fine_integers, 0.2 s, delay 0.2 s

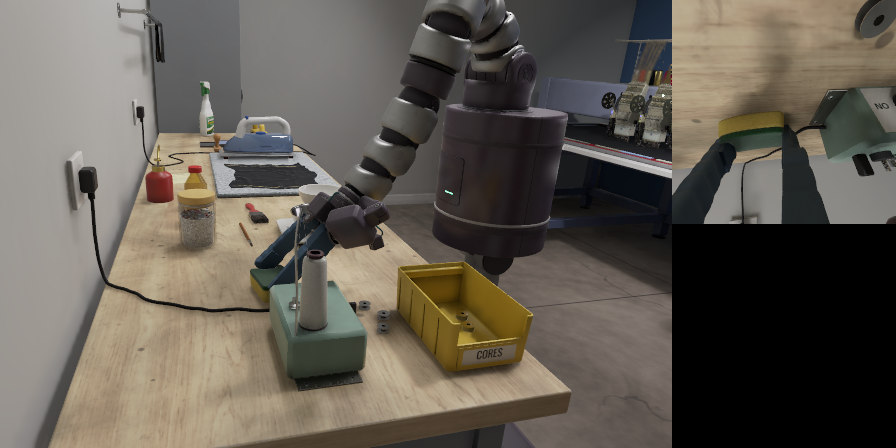R 619 318 29, 68 13 -72, -19 98 -1, 77. Camera 751 1110 416, -27 -91 -32, -96 27 4
61904,31811,2921,-2283,23682,842,7701

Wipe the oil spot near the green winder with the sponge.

65099,28492,5279,-2279,23685,931,7600
